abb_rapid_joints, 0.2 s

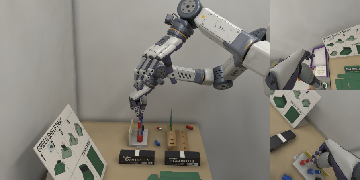R joints -17 50 28 101 52 -66 5, 435 -556 149, -3 3 -100, 98 -21 -3, 0, tips 15 38 125, 16 52 126, 6 44 70, -10 41 62, -21 39 56. L joints 91 12 -66 83 53 -98 61, 625 -8 452, 0 0 -100, -100 0 0, 96, tips 15 12 123, 21 -106 124, 4 -106 125, -13 -107 122, -28 -104 102. Torso joints 852. Base. Camera 1090 915 718, -38 -88 -27, -92 40 0
T_ROB_R: MoveAbsJ [-17.2,50.3,27.6,101.3,51.9,-66.3,4.6], vmax, fine, tool0;
T_ROB_R: g_MoveTo 0.0;
T_ROB_R: Set_thumb [14.8,37.8,125.2];
T_ROB_R: Set_index [16.5,52.2,125.8];
T_ROB_R: Set_middle [6.3,43.8,69.7];
T_ROB_R: Set_ring [-9.7,40.9,62.3];
T_ROB_R: Set_little [-21.4,39.4,56.4];
T_ROB_L: MoveAbsJ [91.3,11.9,-66.4,82.9,53.2,-98.3,60.9], vmax, fine, tool0;
T_ROB_L: g_MoveTo 96.0;
T_ROB_L: Set_thumb [15.1,12.0,123.1];
T_ROB_L: Set_index [21.1,-105.7,124.2];
T_ROB_L: Set_middle [4.0,-106.2,125.3];
T_ROB_L: Set_ring [-12.5,-106.9,121.6];
T_ROB_L: Set_little [-28.1,-104.4,102.2];
Set_torso [851.7];
Set_base [0.0,0.0,0.0];

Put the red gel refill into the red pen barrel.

T_ROB_R: MoveAbsJ [-17.1,49.3,26.4,100.1,51.1,-64.6,4.0], vmax, fine, tool0;
T_ROB_R: g_MoveTo 0.6;
T_ROB_R: Set_thumb [15.7,44.8,123.4];
T_ROB_R: Set_index [16.8,47.9,124.7];
T_ROB_R: Set_middle [6.4,43.8,69.8];
T_ROB_R: Set_ring [-9.8,41.0,62.4];
T_ROB_R: Set_little [-21.1,39.4,56.4];
Set_base [0.0,0.1,0.0];
